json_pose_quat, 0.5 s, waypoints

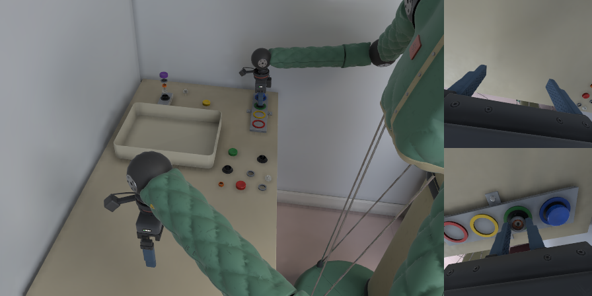R 495 -596 843, -9 0 -100, 0 -100 0, 28. L 716 367 1076, 0 0 -100, 0 -100 0, 110. Base. Camera 543 867 1803, 6 -75 -65, -99 -12 4
{"right": {"position": [0.495, -0.596, 0.843], "rotation": [0.002, -0.999, -0.001, 0.047], "gripper": 0.028}, "left": {"position": [0.716, 0.367, 1.076], "rotation": [0.000, 1.000, 0.000, -0.001], "gripper": 0.110}, "base": [0.000, 0.000, 0.000]}

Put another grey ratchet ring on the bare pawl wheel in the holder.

{"right": {"position": [0.496, -0.596, 0.839], "rotation": [0.002, -1.000, -0.001, 0.024], "gripper": 0.015}, "left": {"position": [0.716, 0.367, 1.075]}, "base": [0.000, 0.000, -0.001]}
